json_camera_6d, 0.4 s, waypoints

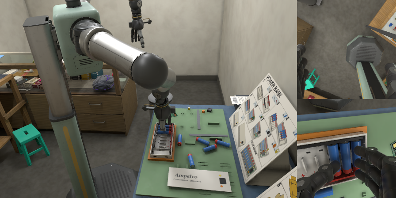R 76 129 1136, 11 71 70, 14 -70 70, 22, tips 0 -19 143, 23 21 147, 0 21 147, -23 21 147. L -60 -362 1498, 7 86 50, 34 45 -83, 126, tips 0 76 145, 23 -74 147, 0 -74 147, -23 -74 147. Base. Camera 735, -7 -86 -50
{"right": {"position": [0.076, 0.129, 1.136], "rotation": [-0.984, -0.021, 0.177, 0.140, -0.704, 0.696], "gripper": 0.022, "thumb": [0.000, -0.019, 0.143], "index": [0.023, 0.021, 0.147], "middle": [0.000, 0.021, 0.147], "ring": [-0.023, 0.021, 0.147]}, "left": {"position": [-0.060, -0.362, 1.498], "rotation": [0.939, -0.225, 0.260, 0.336, 0.452, -0.826], "gripper": 0.126, "thumb": [0.000, 0.076, 0.145], "index": [0.023, -0.074, 0.147], "middle": [0.000, -0.074, 0.147], "ring": [-0.023, -0.074, 0.147]}, "base": [0.000, 0.000, 0.000]}

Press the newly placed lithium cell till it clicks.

{"right": {"position": [0.088, 0.122, 1.126], "rotation": [-0.979, -0.051, 0.200, 0.178, -0.696, 0.696], "gripper": 0.028, "thumb": [0.000, -0.025, 0.146], "index": [0.023, 0.021, 0.147], "middle": [0.000, 0.021, 0.147], "ring": [-0.023, 0.021, 0.147]}, "left": {"position": [-0.059, -0.362, 1.498], "rotation": [0.939, -0.224, 0.260, 0.336, 0.451, -0.826], "gripper": 0.126, "thumb": [0.000, 0.076, 0.145], "index": [0.023, -0.074, 0.147], "middle": [0.000, -0.074, 0.147], "ring": [-0.023, -0.074, 0.147]}, "base": [0.000, 0.000, 0.001]}
